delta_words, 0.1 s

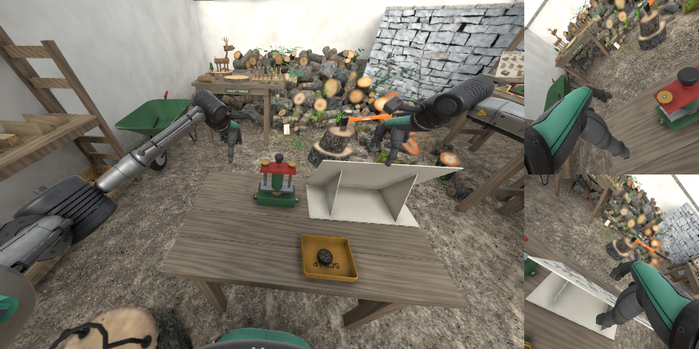R 364 305 440, 0 100 0, 11 0 99, 80, tips 15 0 125, 23 94 125, 6 94 125, -10 40 66, -22 39 60. L -100 355 526, -1 100 0, -11 0 -99, 96, tips 15 12 123, 24 -106 124, 6 -106 125, -9 -40 66, -21 -39 60. Base. Head 5 40. Camera 610, 0 67 74, 100 0 0

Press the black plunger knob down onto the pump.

done
